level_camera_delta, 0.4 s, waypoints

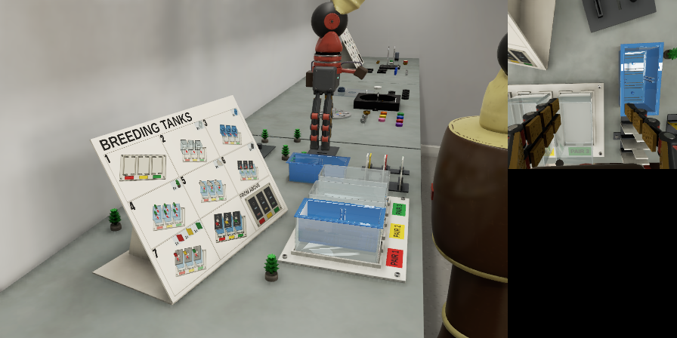R 170 328 1112, 0 100 -1, 29 1 96, 101. Base. Camera 479, 0 34 94, 100 1 0

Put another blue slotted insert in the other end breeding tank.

R503532596501499499500 B500500500
